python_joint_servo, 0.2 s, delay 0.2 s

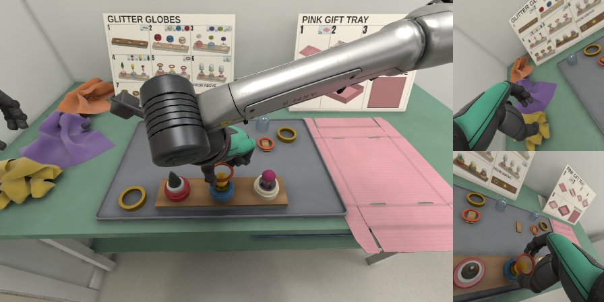R joints 124 16 -102 121 -102 99 -49, 409 10 111, -1 1 -100, 87 -49 -2, 42, tips 15 17 124, 24 74 126, 7 75 125, -10 42 56, -22 42 51. L joints 140 102 -107 127 75 -81 35, 440 400 182, 0 0 -100, -99 -17 0, 39, tips 15 -19 124, 24 -74 125, 6 -74 126, -10 -41 65, -21 -39 59. Torso joints 173. Base. Head 0 35. Camera 181 0 414, 68 0 -74, 0 -100 0
right.servo_j([2.159, 0.280, -1.772, 2.103, -1.783, 1.728, -0.850])
right.gripper.move(0.042)
right.move_thumb(0.015, 0.017, 0.124)
right.move_index(0.024, 0.074, 0.126)
right.move_middle(0.007, 0.075, 0.125)
right.move_ring(-0.010, 0.042, 0.056)
right.move_little(-0.022, 0.042, 0.051)
left.servo_j([2.452, 1.780, -1.863, 2.225, 1.304, -1.411, 0.616])
left.gripper.move(0.039)
left.move_thumb(0.015, -0.019, 0.124)
left.move_index(0.024, -0.074, 0.125)
left.move_middle(0.006, -0.074, 0.126)
left.move_ring(-0.010, -0.041, 0.065)
left.move_little(-0.021, -0.039, 0.059)
torso.move(0.173)
base.move(0.000, 0.000, 0.000)
head.move(-0.002, 0.612)

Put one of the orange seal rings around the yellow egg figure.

right.servo_j([2.106, 0.375, -1.847, 2.265, -2.008, 1.608, -0.656])
right.gripper.move(0.027)
right.move_thumb(0.016, 0.027, 0.122)
right.move_index(0.023, 0.069, 0.124)
right.move_middle(0.006, 0.069, 0.124)
right.move_ring(-0.010, 0.041, 0.057)
right.move_little(-0.021, 0.041, 0.051)
left.servo_j([2.448, 1.782, -1.868, 2.223, 1.300, -1.404, 0.615])
left.move_index(0.024, -0.073, 0.125)
left.move_ring(-0.010, -0.041, 0.066)
torso.move(0.175)
head.move(-0.004, 0.614)
